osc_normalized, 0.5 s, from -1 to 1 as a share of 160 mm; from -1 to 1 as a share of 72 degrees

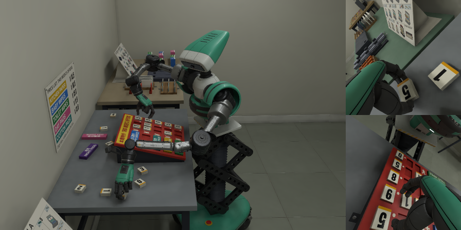R 391 -155 140, 22 -7 -97, -83 51 -23, 57, tips 15 11 124, 24 83 125, 6 83 125, -10 39 64, -21 39 59. L 657 406 25, -1 0 -100, -54 -84 1, 41, tips 15 -19 124, 24 -75 125, 7 -74 125, -10 -40 63, -21 -39 56. Base. Camera 865 1667 967, -31 -86 -41, -94 35 -2

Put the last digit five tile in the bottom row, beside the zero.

[0.253, -0.756, 0.058, 0.086, 0.034, -0.376, -0.19, 0.000, 0.000, 0.000, 0.000, 0.000, 0.000, 0.000, 0.000, 0.000, 0.001, 0.006, 0.012, 0.000, 0.000, 0.000, -0.217, -0.215, 0.238, -0.006, -0.018, -0.278, 0.46, -0.001, 0.012, 0.007, 0.000, 0.000, 0.000, -0.002, -0.008, 0.006, 0.001, 0.001, -0.025, -0.003, -0.004, -0.019, 0.000, 0.000, 0.000]
